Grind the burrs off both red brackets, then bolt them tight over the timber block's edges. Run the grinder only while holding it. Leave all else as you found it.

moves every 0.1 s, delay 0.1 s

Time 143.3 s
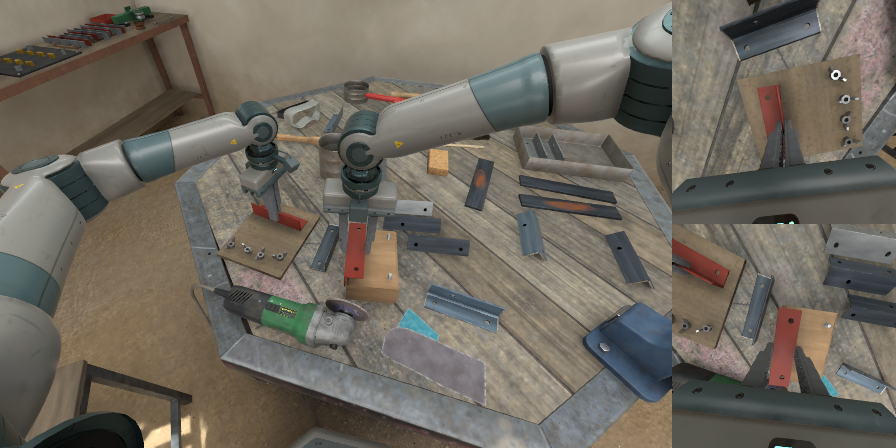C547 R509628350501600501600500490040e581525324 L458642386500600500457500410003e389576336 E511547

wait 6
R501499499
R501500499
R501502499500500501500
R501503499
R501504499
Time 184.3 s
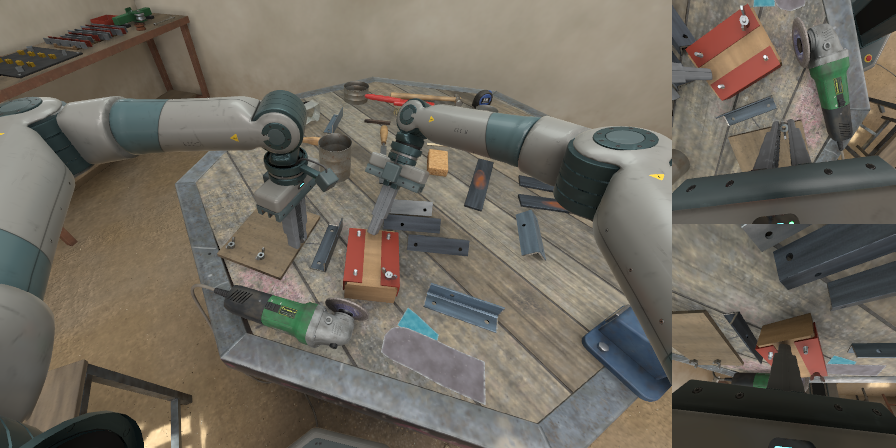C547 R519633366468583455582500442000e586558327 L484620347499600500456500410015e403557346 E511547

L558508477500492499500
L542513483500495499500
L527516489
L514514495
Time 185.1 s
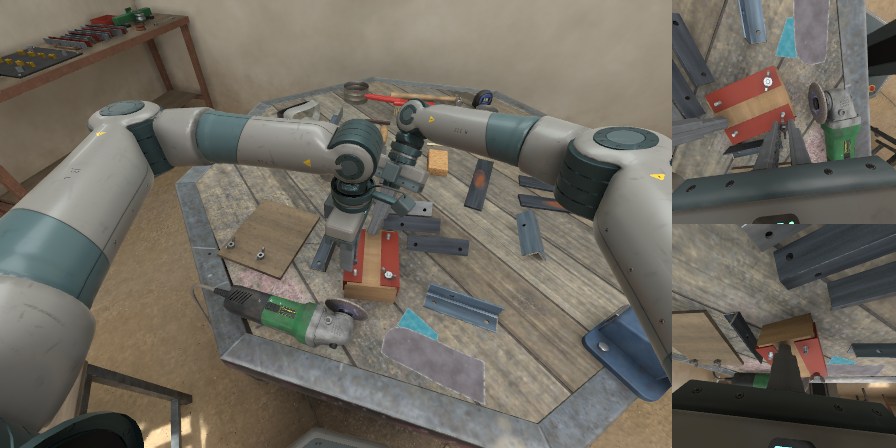C547 R519633366468583455582500442000e586558326 L504626339500600500465500406015e421562350 E511547

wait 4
L499499499
hold
hold
L500500500
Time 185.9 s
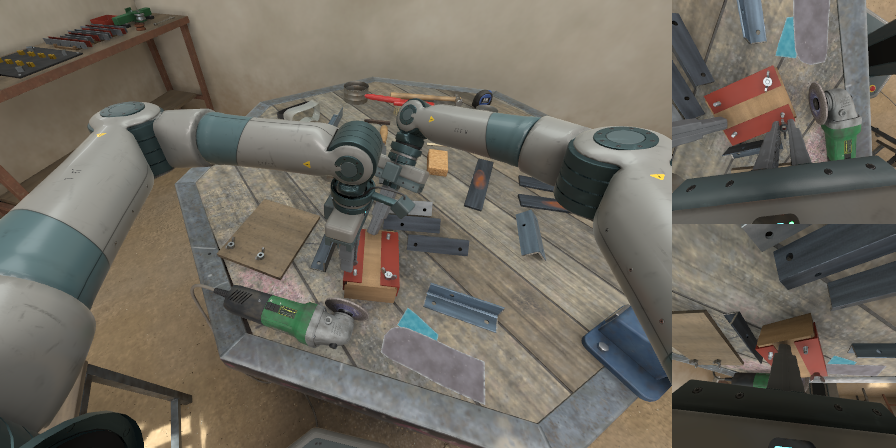C547 R519633366468583455582500442000e586558326 L504626339500600500465500406015e421562350 E511547

hold
L500500500
hold
L501500499
L503501499
L506502498
L509503497500501500500
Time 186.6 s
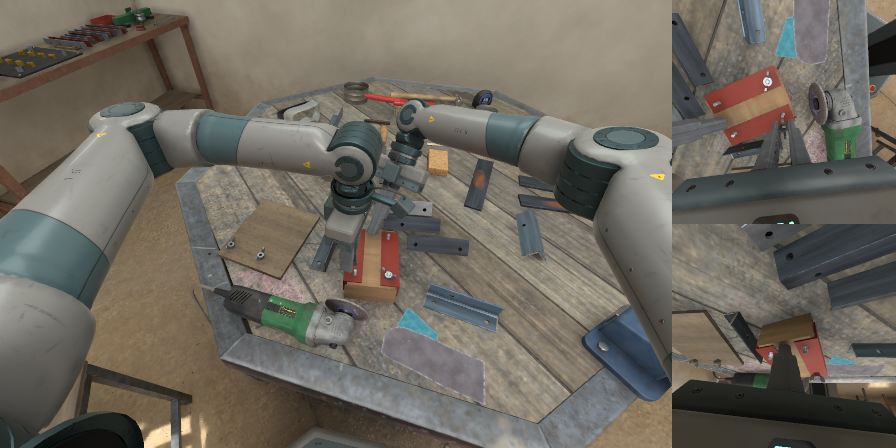C547 R519633366468583455582500442000e586558326 L505627339500600500465500406015e421562351 E511547

L509504496
L508504497
L506504498
L503505499
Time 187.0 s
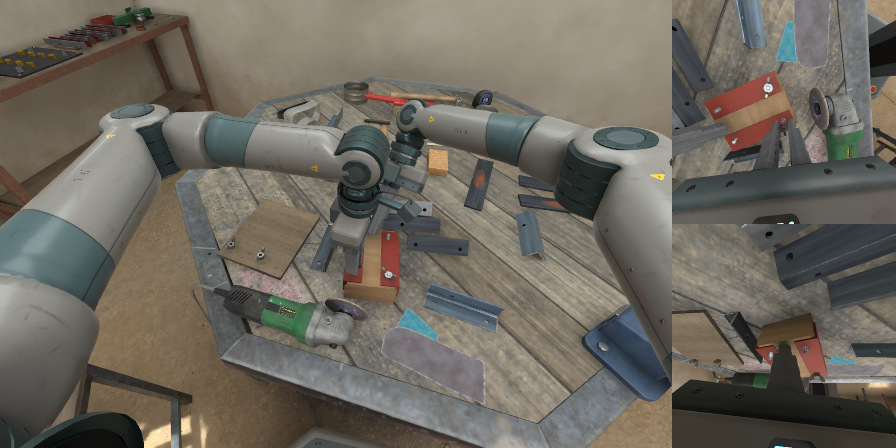C547 R519633366468583455582500442000e586558326 L507628338500600500464500407015e424563351 E511547

L502506499
L500507499
L500507499
L500506500
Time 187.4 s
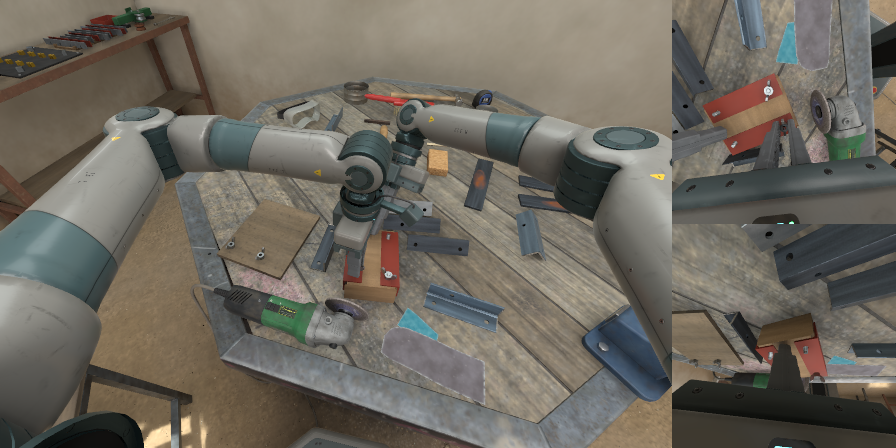C547 R519633366468583455582500442000e586558326 L508630337500600500464500407015e425564351 E511547

L500504500
hold
hold
hold
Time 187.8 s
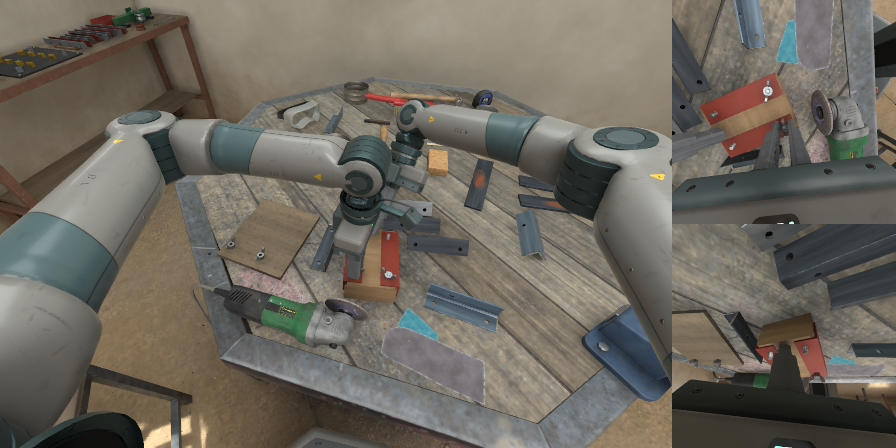C547 R519633366468583455582500442000e586558326 L508631338500600500464500407015e425565351 E511547

L500500500500500500513
hold
hold
hold
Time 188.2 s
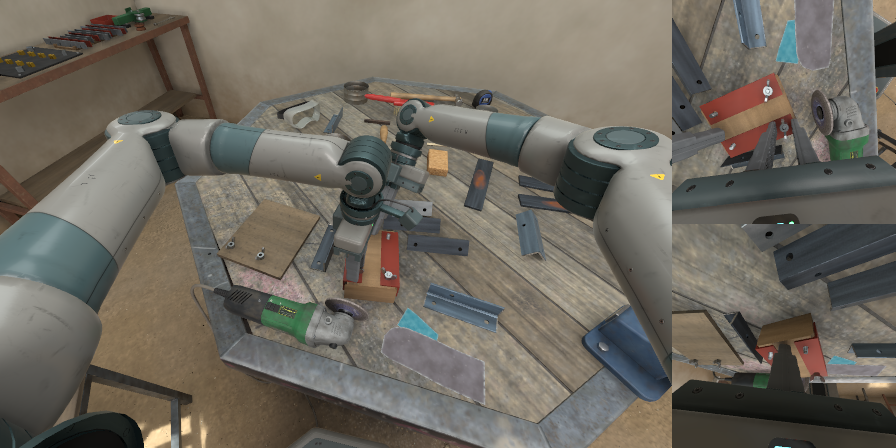C547 R519633366468583455582500442000e586558326 L508631338500600500464500407028e425565351 E511547

L500499499500500500508
L499497498
L498495496500500500504e500495500
L498493496e497492501
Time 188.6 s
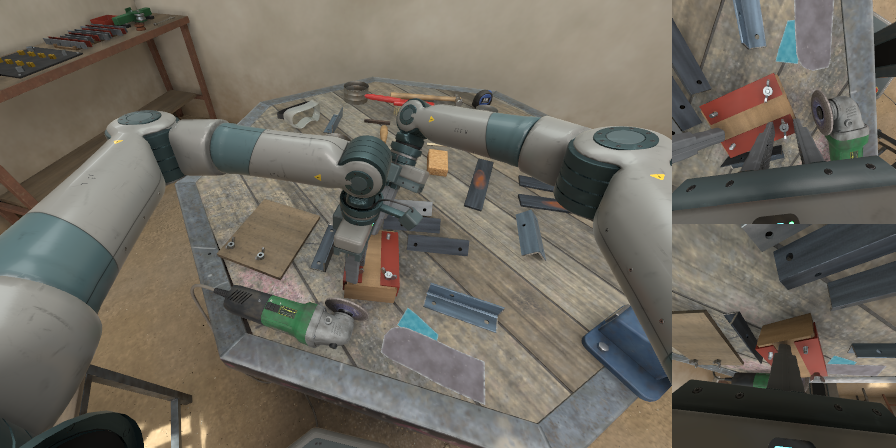C547 R519633366468583455582500442000e586558326 L508631337500600500464500407040e424565351 E511547

L499493495e499493501
L508495492
L517497489
L517499481
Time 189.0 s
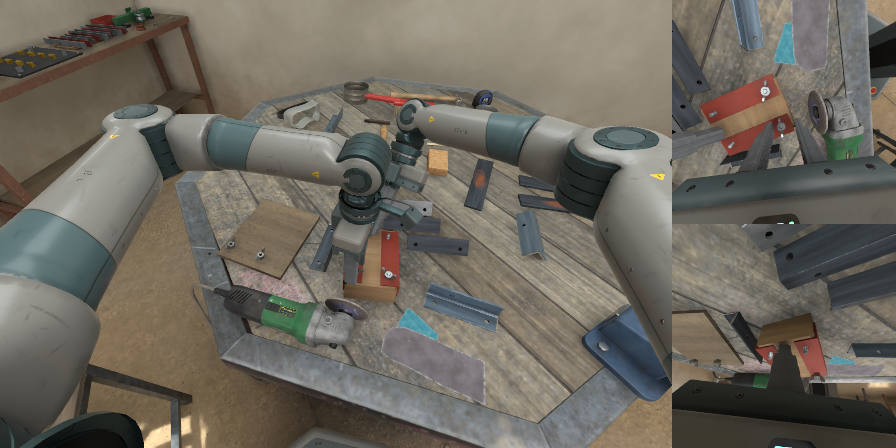C547 R519632366468583455582500442000e586558326 L509629335500600500464500407040e427563351 E511547

L508500475
L494500473
L483500478
L475500488
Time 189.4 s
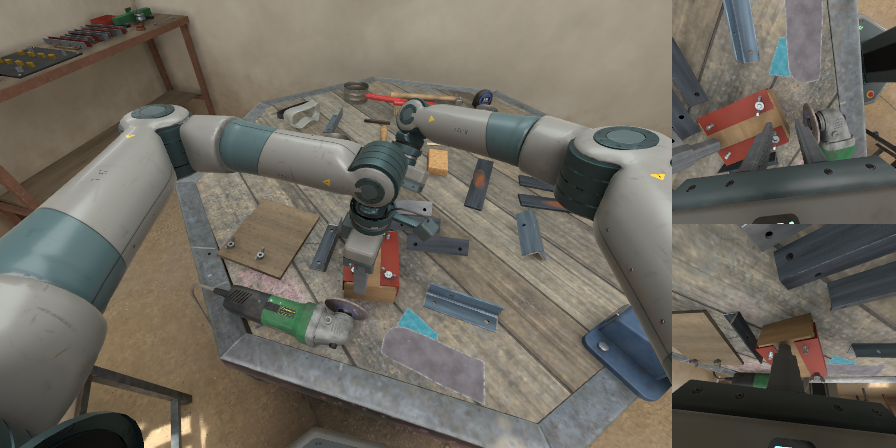C547 R519632366468583455581500442000e586558326 L511629328500600501464501407040e429563351 E511547

L470500499
L470500510
L471500517
L482500524
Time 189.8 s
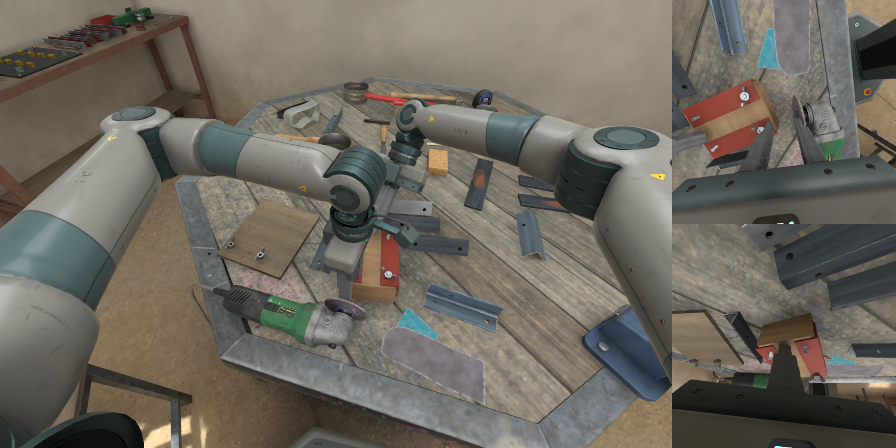C547 R519632366468583455581500442000e586558326 L502629328500600500464501407040e419563350 E511547

L497500528
L512500524
L522500517
L529500506
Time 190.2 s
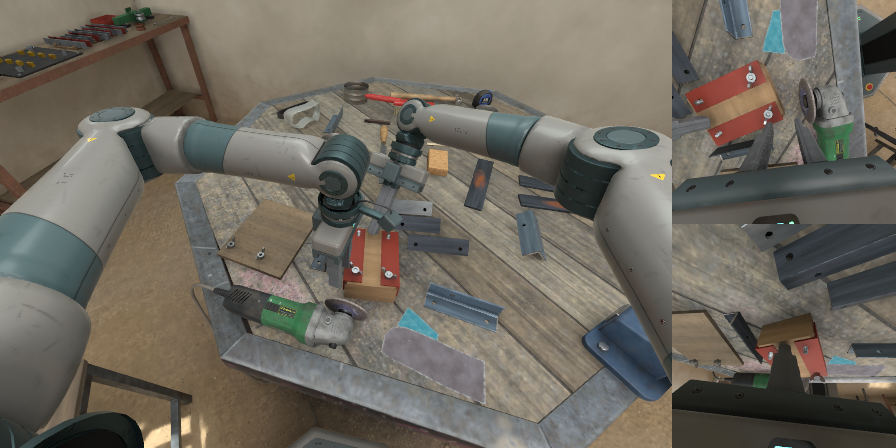C547 R519632366468583455581500442000e586558327 L501629336500600500464500407039e419563350 E511547

L531500495
L529500485
L523500478
L510500473
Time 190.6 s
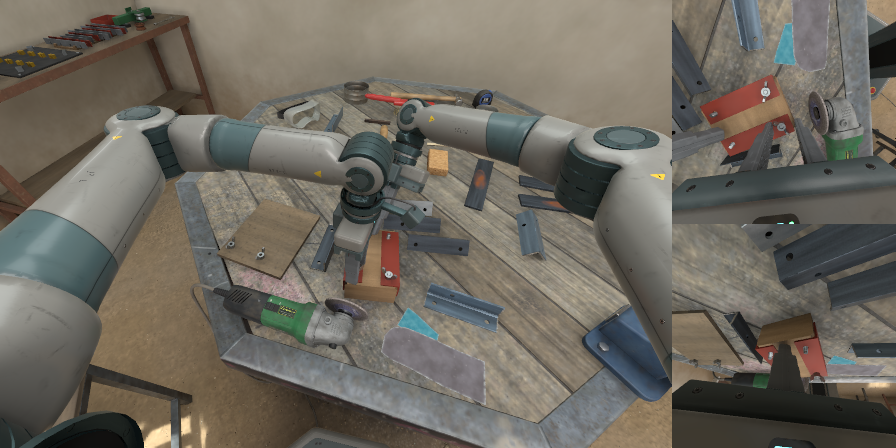C547 R519632366468583455581500442000e586558326 L510629335500600500464500407040e429564351 E511547

L496500472
L483500479
L474500488e476500497
L469500499e467497496
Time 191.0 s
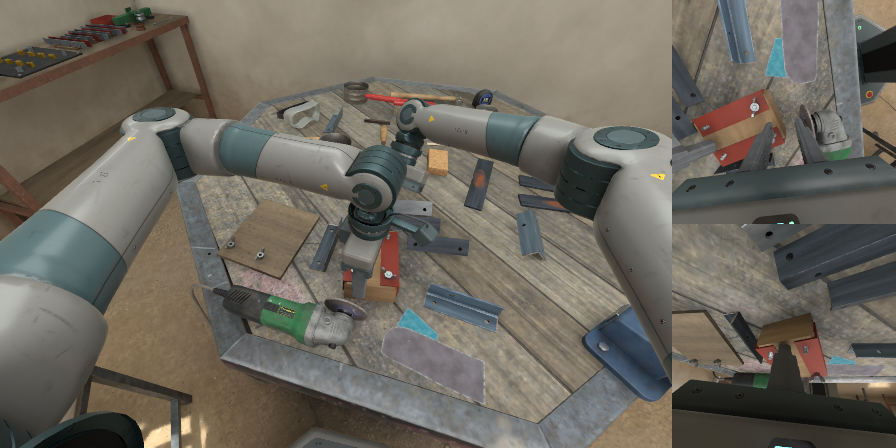C547 R519632366468583455581500442000e586558326 L509629327500600501464501407040e427564351 E511547

L468500508
L474500517
L483500524
L498500528
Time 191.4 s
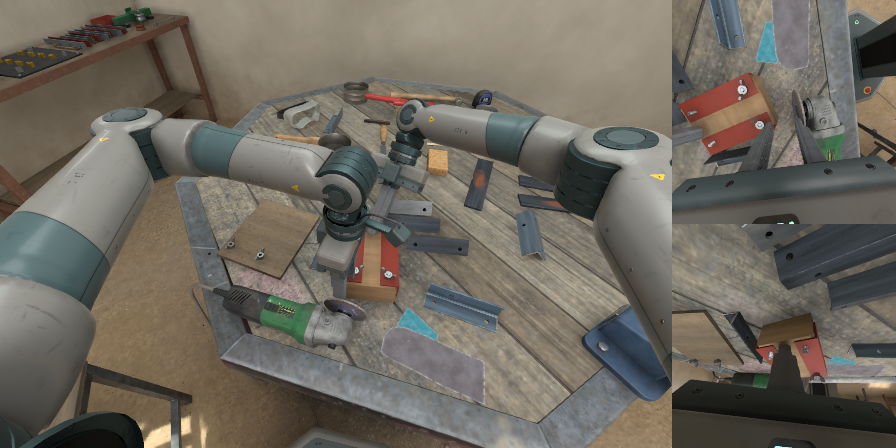C547 R519633366468583455581500442000e586558327 L500629330501600500464500407039e417563350 E511547

L510500527
L521500518
L528499506
L532499494
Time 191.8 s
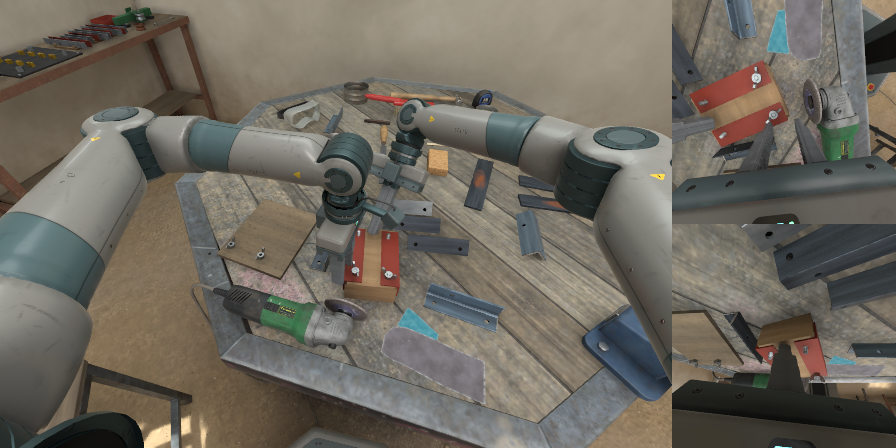C547 R519633366468583455581500442000e586558327 L503630337500600500464500407039e421563350 E511547

L531499486
L522500478
L509500473
L494500472
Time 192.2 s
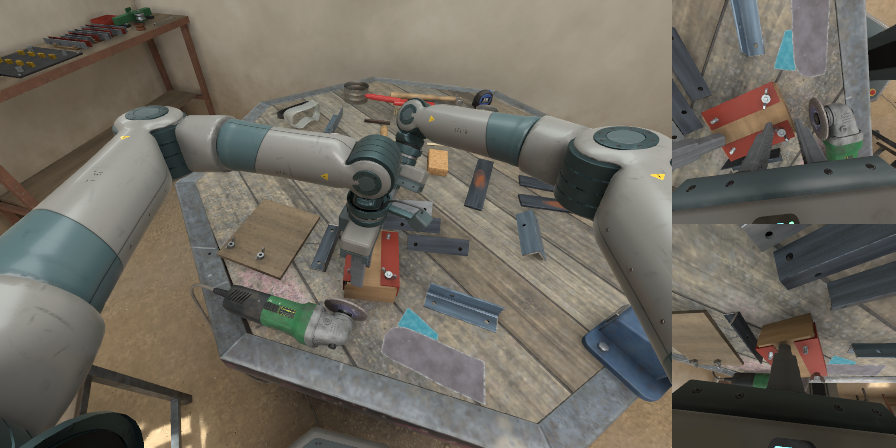C547 R519632366468583455581500442000e586558326 L512629333500600500464500407040e430564352 E511547

L483500477
L474500487
L470500499
L469500510
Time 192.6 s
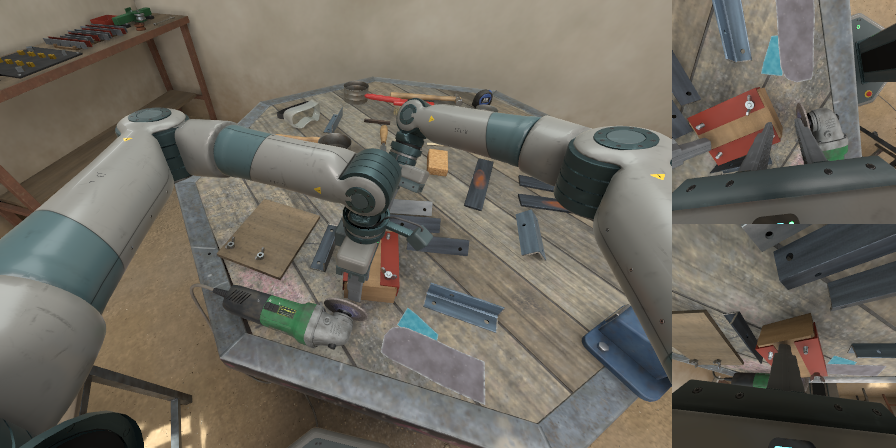C547 R519632366468583455581500442000e586558326 L507630326500600501464501407040e425565351 E511547

L472500517
L483500524e477495496
L497500528
L512500525
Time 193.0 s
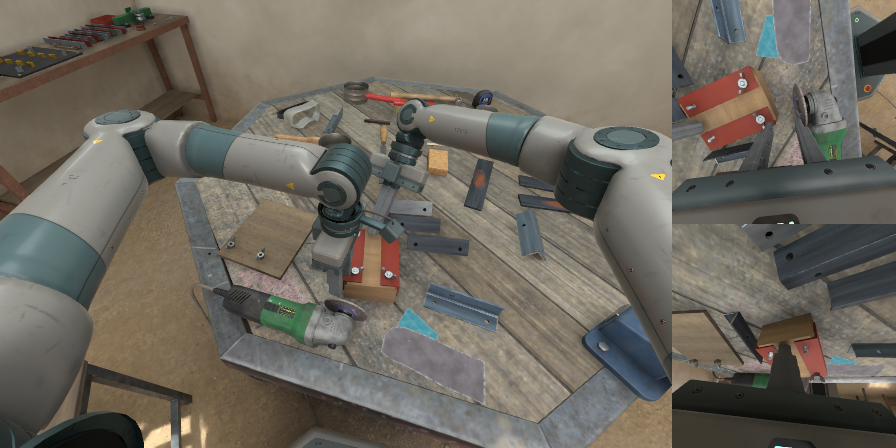C547 R519633366468583455581500442000e586558327 L499630332501600500464500407039e417564349 E511547

L522500518
L529500506
L531500495
L529500485
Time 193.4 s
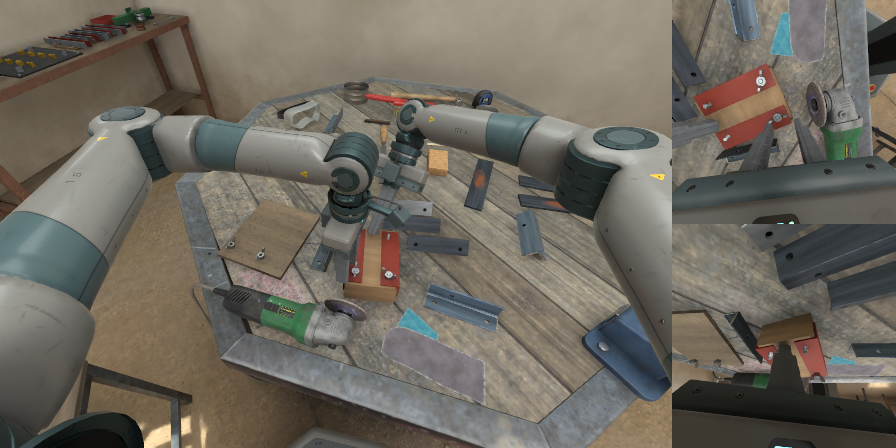C547 R519633366468583455581500442000e586558326 L506630337500600500464500407040e424563351 E511547

L523500478
L509500473
L496500472
L483500478
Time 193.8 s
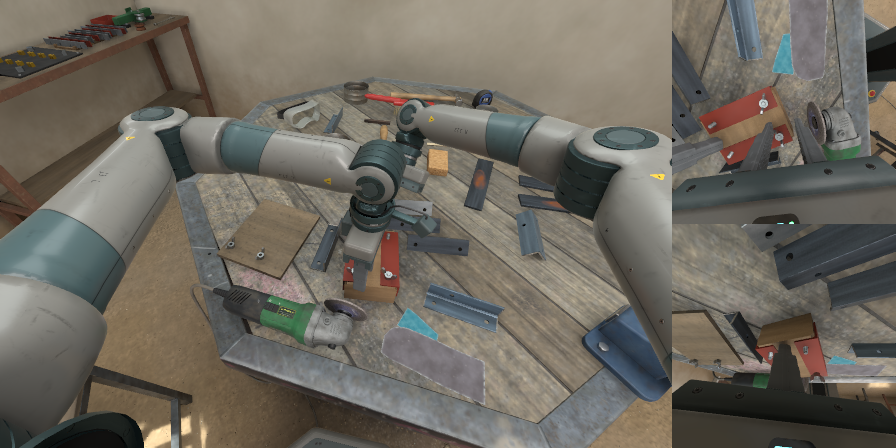C547 R519633366468583455581500442000e586558326 L512630330500600501464500407040e430564352 E511547

L474500488
L469500499
L469500507
L476500507
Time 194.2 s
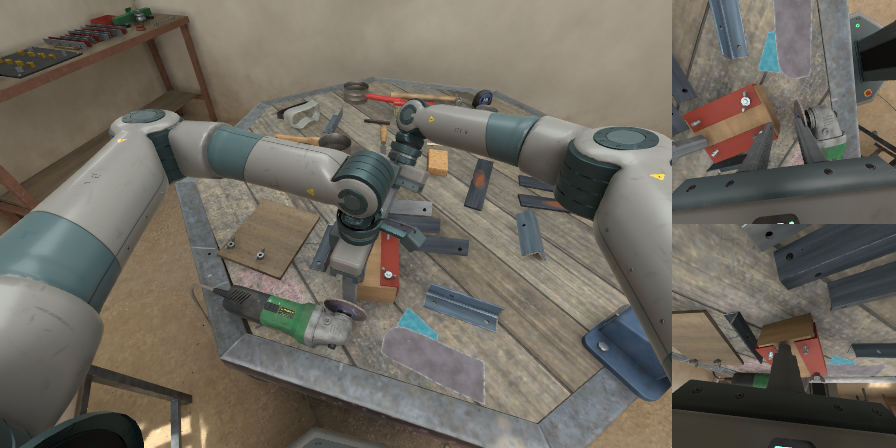C547 R519633366468583455581500442000e586558326 L505630327501600501464501407039e422565350 E511547

hold
hold
hold
hold
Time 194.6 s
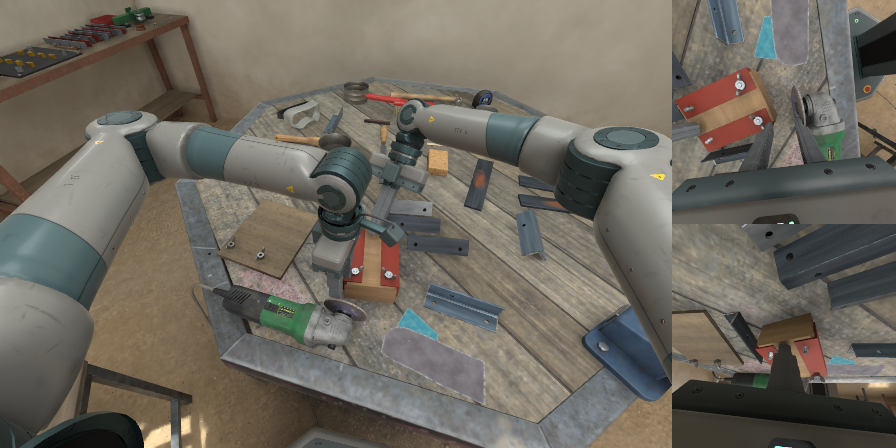C547 R519633366468583455581500442000e586558326 L500630328500600500464500407039e418565350 E511547

L498500510
L497500520
L503500527
L511499527e505494502
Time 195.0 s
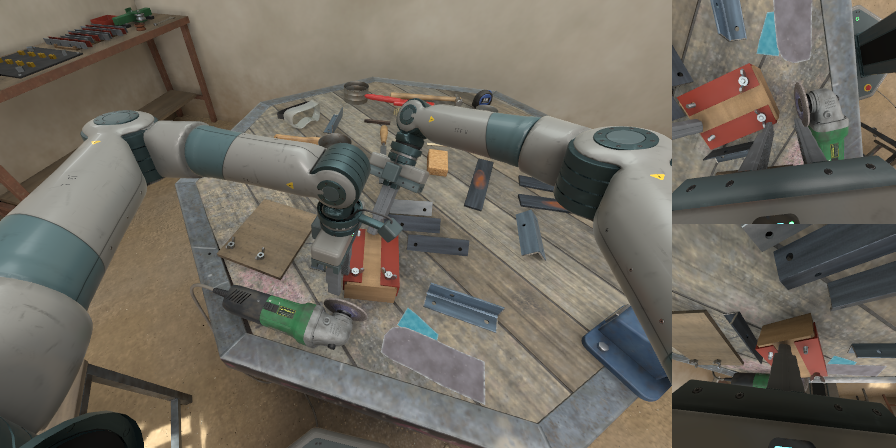C547 R519633366468583455581500442000e586558327 L500630333500600500464500407039e417564349 E511547

L520499516
L526500505501500500497
L522502498
L515505500501500499494
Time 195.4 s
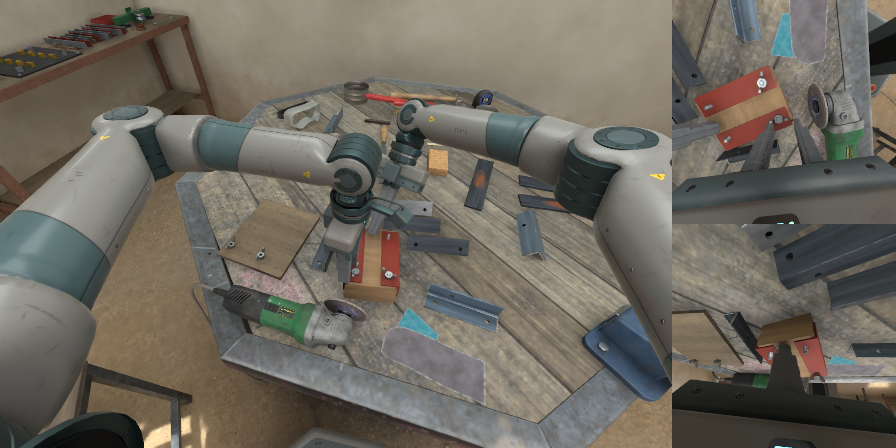C547 R519633366468583455581500442000e586558326 L506630337500600500464500407036e423563351 E511547

L508506502500500499500
L503506503
hold
hold
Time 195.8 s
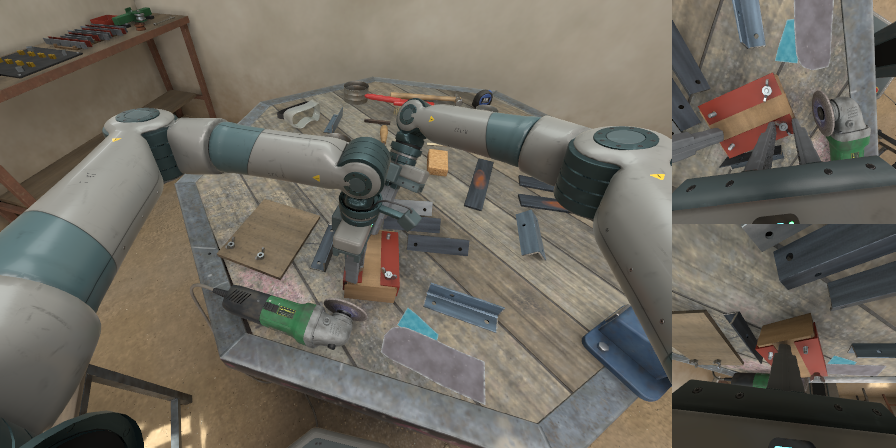C547 R519633366468583455581500442000e586558326 L508632338500600500464500407030e424565351 E511547

hold
L500500500500500500470
hold
hold
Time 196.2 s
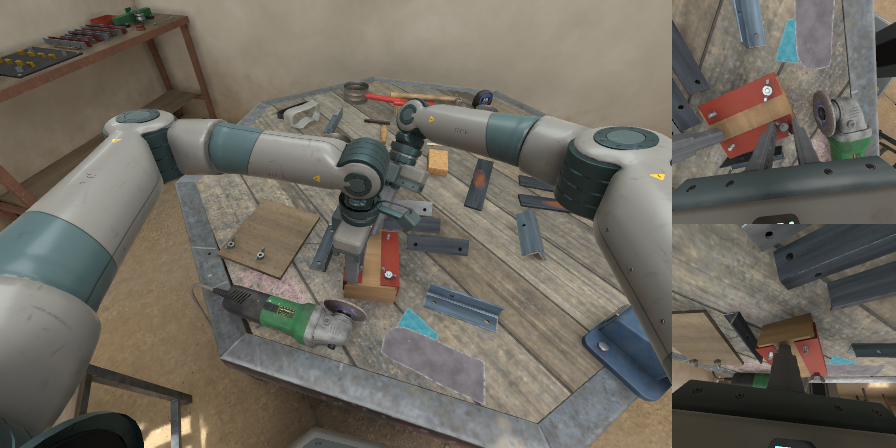C547 R519633366468583455581500442000e586558326 L508632338500600500464500407014e424565351 E511547

hold
L500500500500503500500
L500500500500519500500
L500500500501537500500
L500500500501550500500
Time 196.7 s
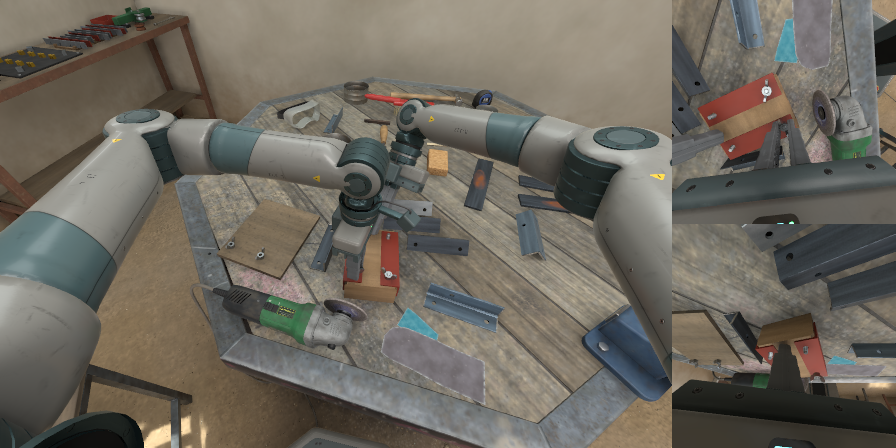C547 R519633366468583455581500442000e586558327 L508632338500600500455500411014e424564351 E511547

L500500500501556500500
L500500500500558500500
L500500500500559501500
L500500500500560501500
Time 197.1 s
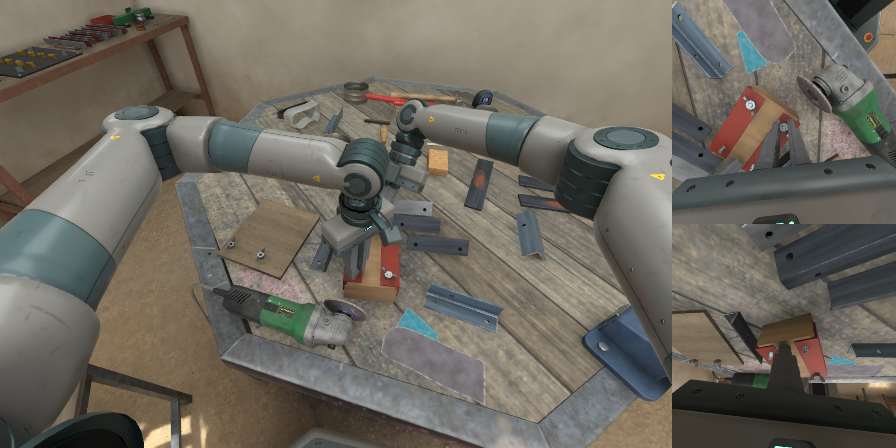C547 R519633366468583455581500442000e586558327 L508632338501600500412501453014e424563351 E511547

L500500500501561500500
L500500500501562500500e500491501
L500500500501559500500
L500500500501545501500
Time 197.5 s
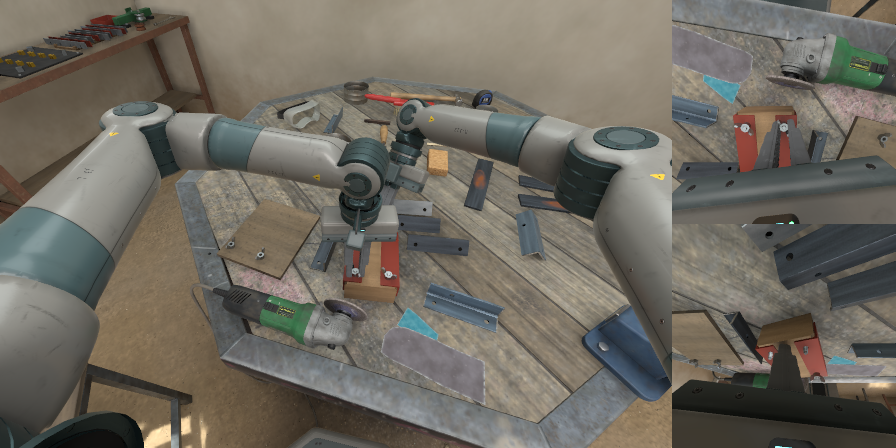C547 R519632366468583455581500442000e586558327 L508632338501600500401501514014e424560351 E511547

hold
hold
L501499500500508500500
hold
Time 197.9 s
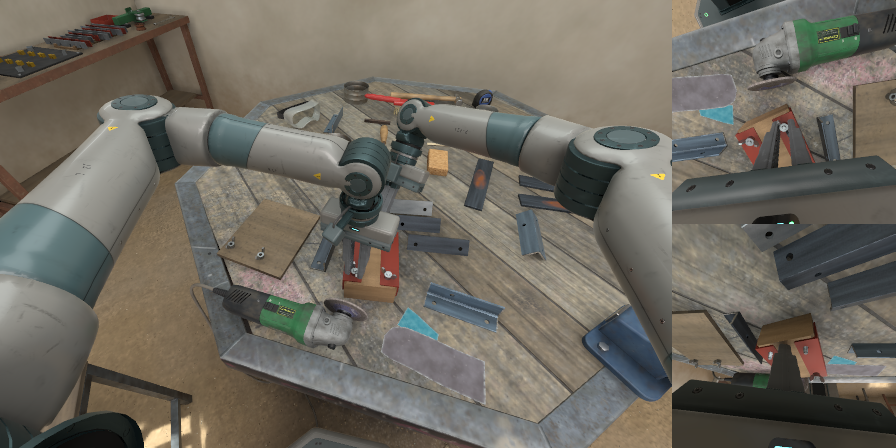C547 R519632366468583455581500442000e586558327 L508632338500600500408500540016e425559351 E511547

hold
hold
L501499500500505499524
hold
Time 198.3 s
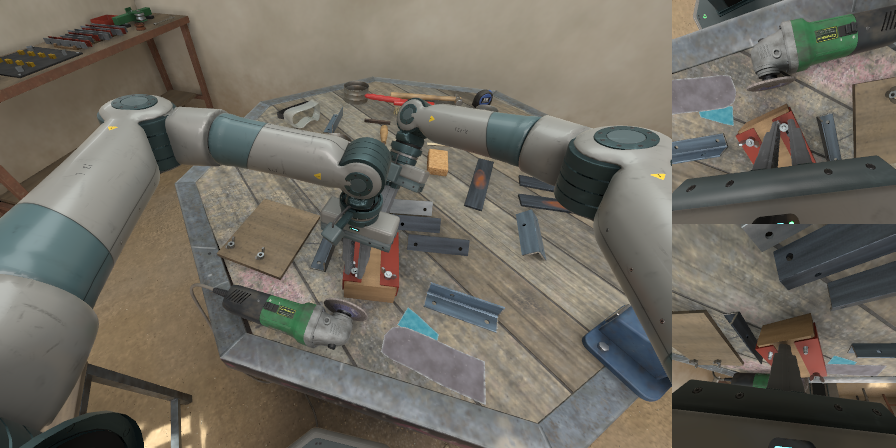C547 R519632366468583455581500442000e586558326 L508632338500600500409500541027e425559351 E511547

hold
L500500499500502500500
L500496499
L499489499
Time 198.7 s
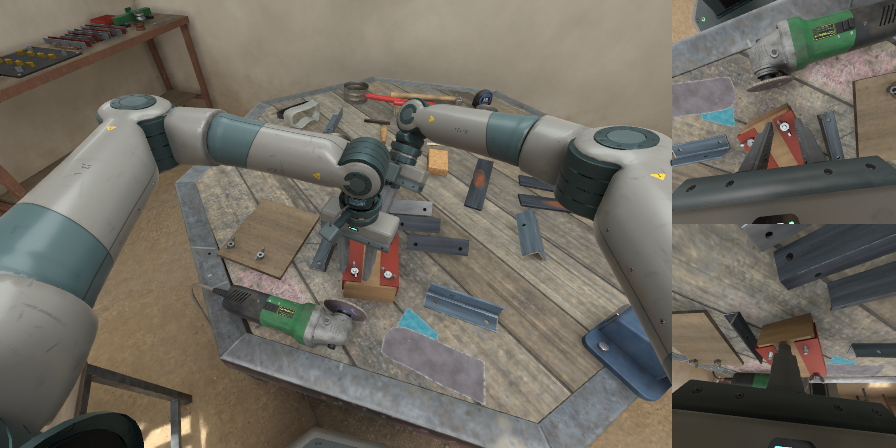C547 R519632366468583455581500442000e586558326 L508632338500600500410500544040e424559351 E511547

R500507498 L496479501
R500506498 L489472504
R500503498 L476472509500499500495
R500499498 L458478515500498500500
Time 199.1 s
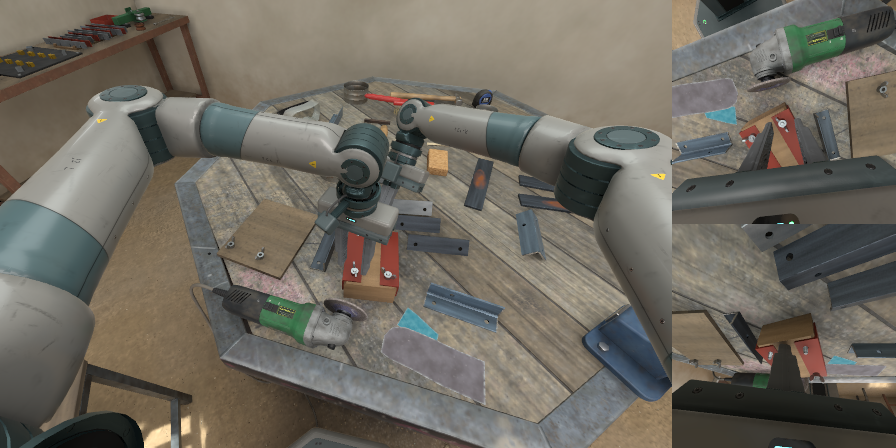C547 R519632366468583455581500442000e586558326 L505624339500600501410500544035e421554351 E511547

R500494498 L443488519500497500496
R500487498 L432495523500497500500
R500481498 L426499524500496501496
R500478498 L424501525500496501500e428498469
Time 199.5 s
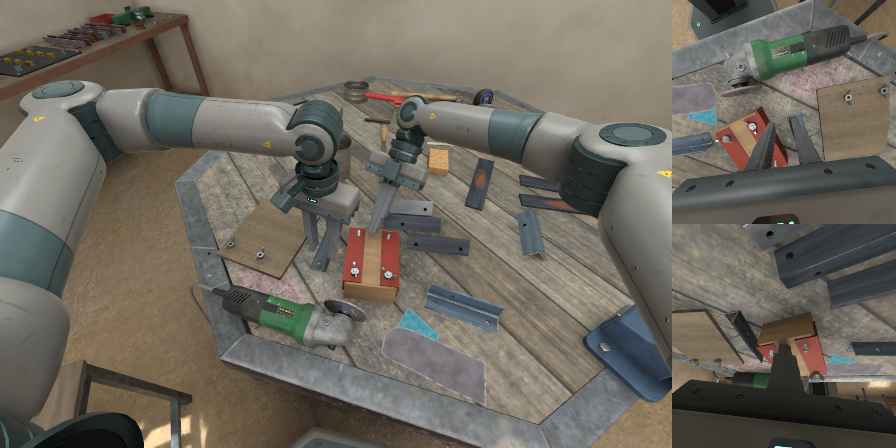C547 R519629365468584455581500442000e587556326 L485622345501600500409501541027e400553344 E511547

R501478498e499486501 L426505525500496501497
R501479499 L431510523
R501481498502497502500 L441518520500498501500
R500483496506492503500 L453528516
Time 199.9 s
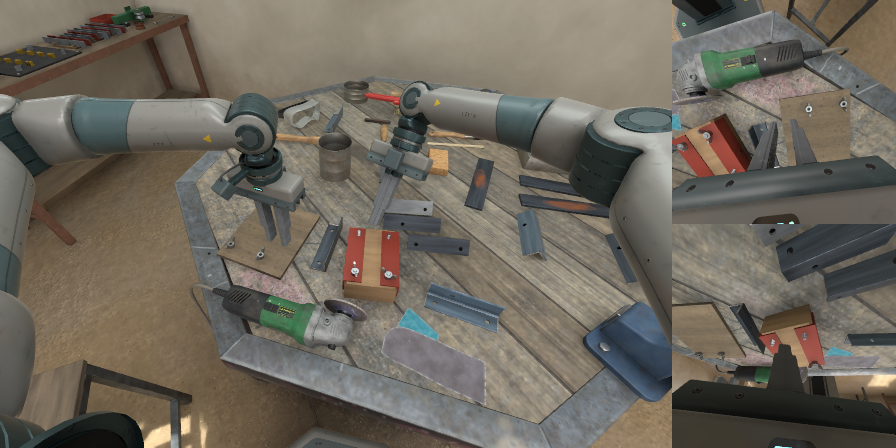C547 R519623365469584455582500442000e588551326 L462624353501600500408501538024e380554333 E511547

R500487493512483506500 L466532511
R500492489518473509500 L477530507
R500496486523464512500 L486521504
R499498484526458513500 L493511502
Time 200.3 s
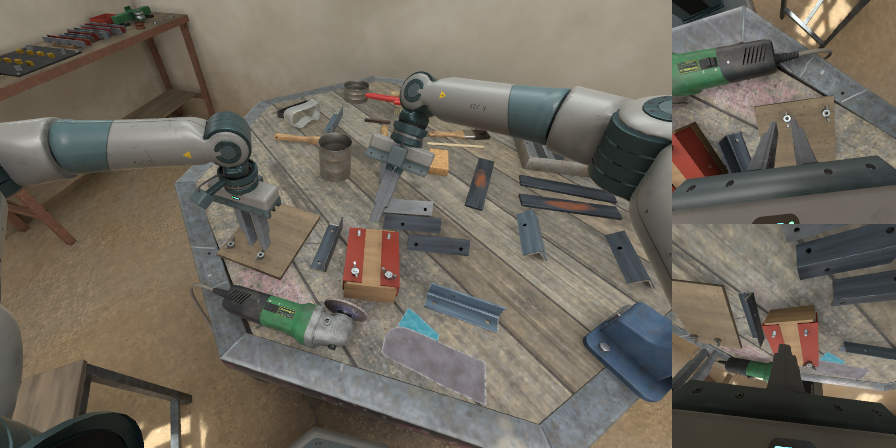C547 R519620362472588462593516466000e594547324 L453634356500600500407500538024e373558328 E511547

R500499484528454512500
R499500484528452510500
R499500484528450508500
R499500483527450505500
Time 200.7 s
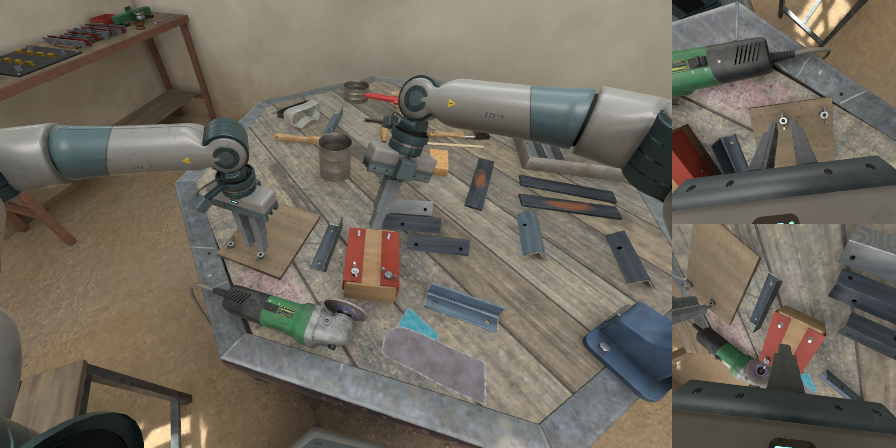C547 R518620358476595478593529524000e601546321 L452635357500600500407500538024e373559328 E511547

R499499483526449503500
R499499483525449501500
R499499484523448499500e507491496
R500499484522448497500
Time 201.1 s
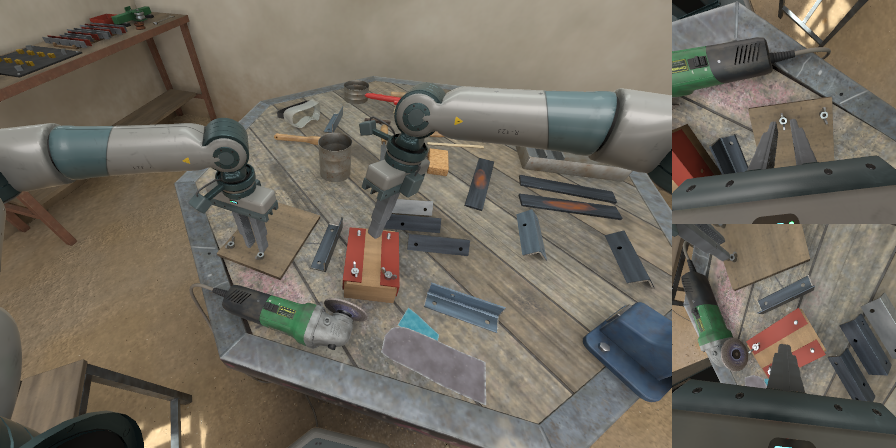C547 R518620353483598494562516577000e605544319 L452635357500600500407500538024e373559328 E511547

R500499484522448494500
R499499483521448492500
R499498483520447490500
R499498483519447488500
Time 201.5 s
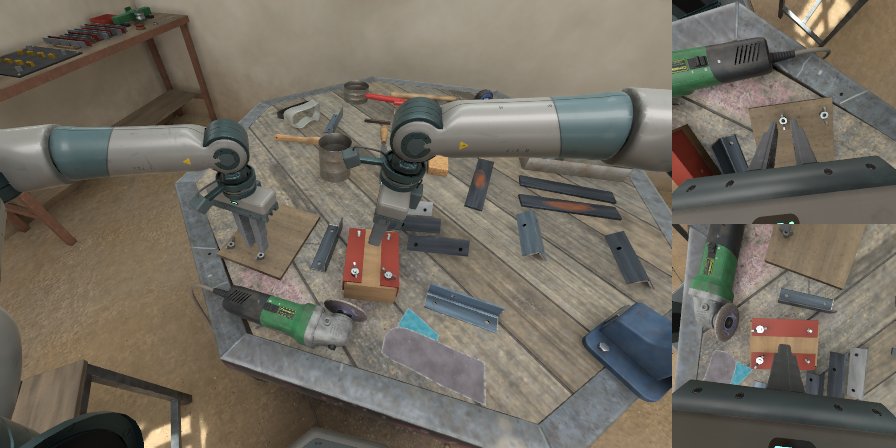C547 R518620348489599510508491599000e606540318 L452636357500600500407500538024e373559328 E511547

R500498483518448485500e492483502
R500498483517449483500e488479503
R500497484516449481500
R499498483515449479500
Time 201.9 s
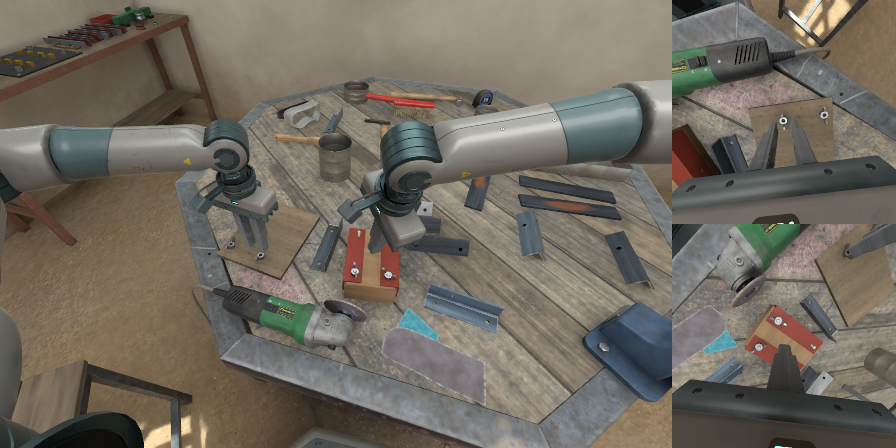C547 R518620343496596526449476582000e602534319 L452636357500600500407500538024e373559328 E511547

R499498483514450477500
R500498483514452475500
R500500484512456475500e466476507
R500504486510462477500
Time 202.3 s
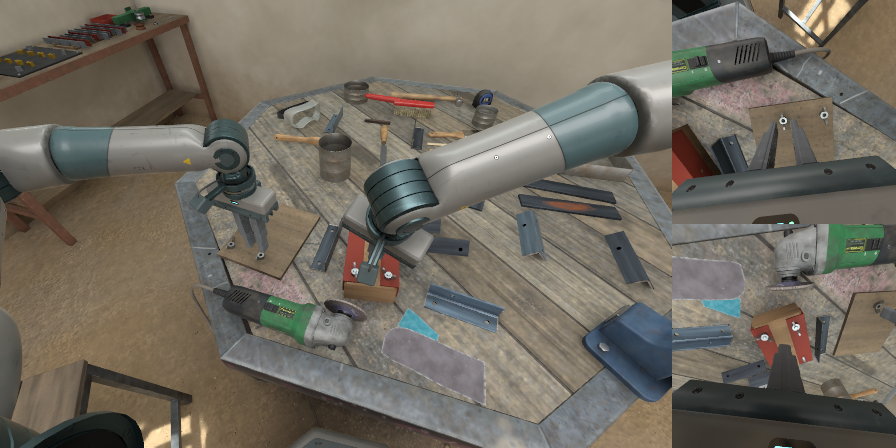C547 R517620338502591541409485539000e594527321 L452636357500600500407500538024e373559328 E511547

R500508489507471482500
R500512493504482488500
R501511496502491493500
R501507498501496497500
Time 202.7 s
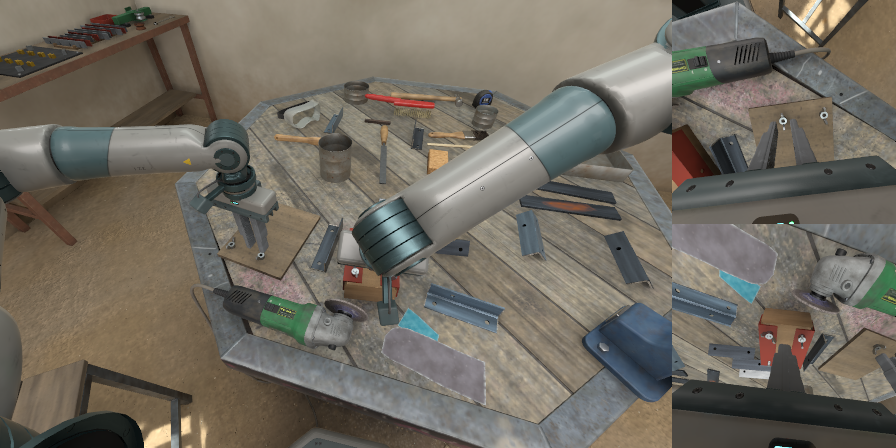C547 R517623335506587548401500513000e586525323 L452636357500600500407500538024e373559328 E511547

hold
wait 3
R500500499
hold
R500501499 L501499498
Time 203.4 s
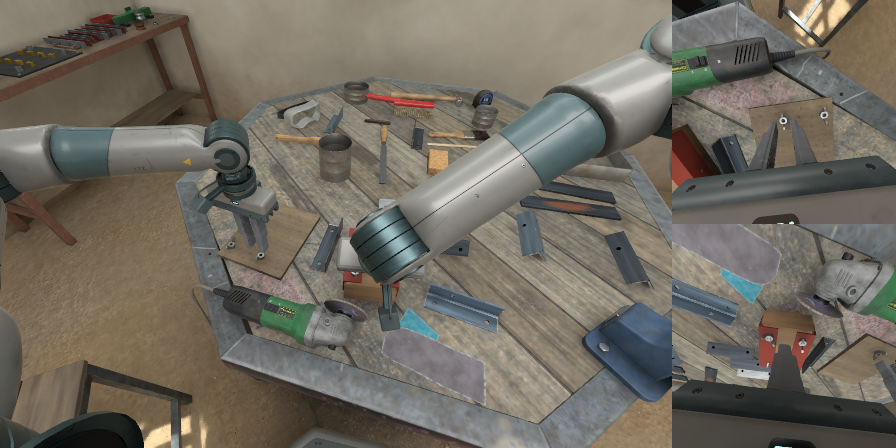C547 R517624335506587548401500511000e585526323 L452636357500600500407500538024e373559328 E511547

hold
R500500499
hold
hold
R500504499 L501504499
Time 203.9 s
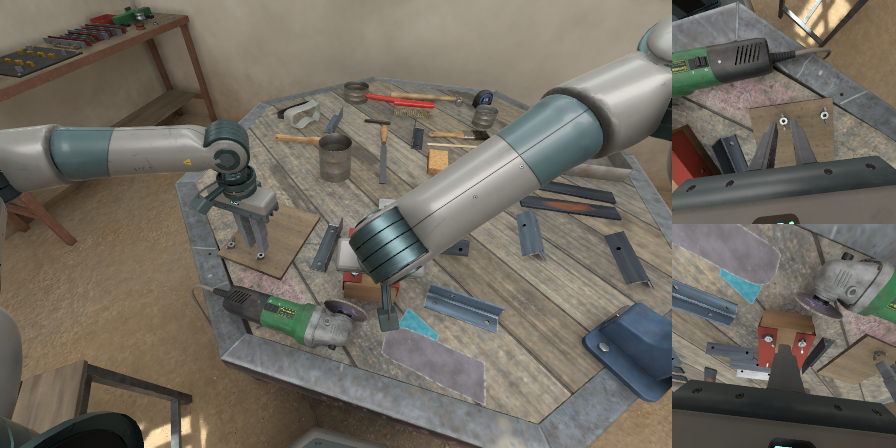C547 R517624335506587548401500511000e585526323 L452636357500600500407500538024e373559328 E511547

R500509499 L501510499
R499516499500500501500 L502518499
R499519499 L502523499500500499500
R499519499 L501522499
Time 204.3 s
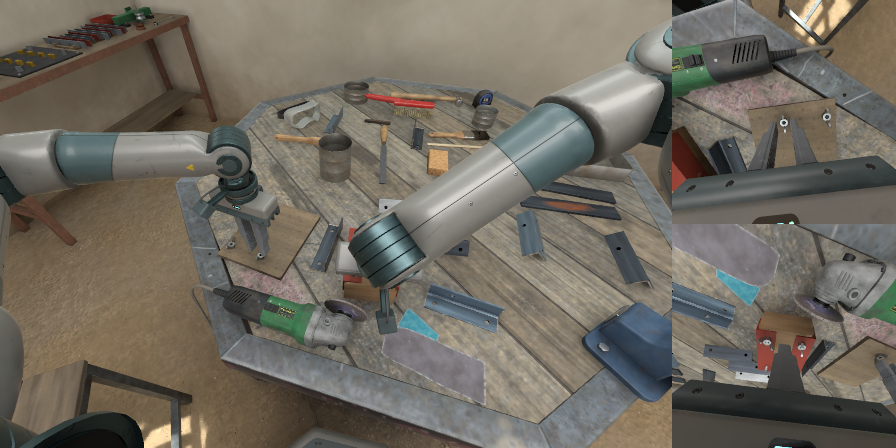C547 R517629335505587548401500511000e584530324 L453641357500600500407500538024e374562328 E511547

R500516498 L501517499
R500512498 L500510499
R501510498 L501504499500499500476
R501507499
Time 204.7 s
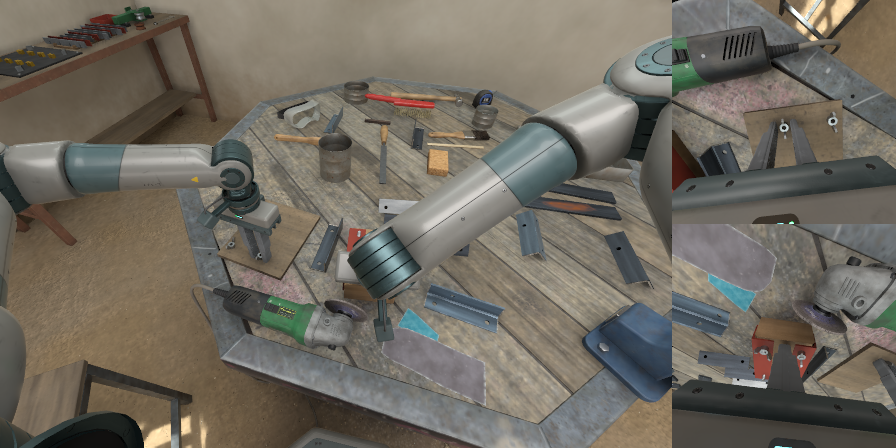C547 R516633335505587549401500512000e584534325 L453646357501600500407501537015e374564328 E511547

R501507500
hold
hold
hold
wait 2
